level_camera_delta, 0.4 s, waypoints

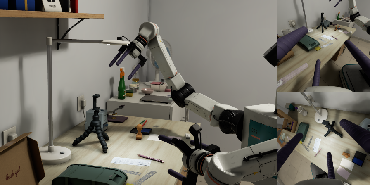R -85 246 1776, -57 73 -37, -68 -17 71, 116. L 125 399 1088, -41 11 90, 86 -27 43, 116. Camera 1372, 1 20 98, 100 -3 0

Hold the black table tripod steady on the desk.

R500547500 L500548500500500500500
